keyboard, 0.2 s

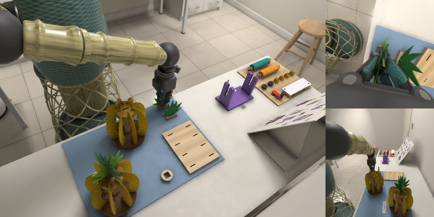R 38 709 646, 0 100 0, 52 0 -85, 3. Camera 760, 4 76 64, 100 -5 0

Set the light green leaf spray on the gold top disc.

> r16 s1 x3
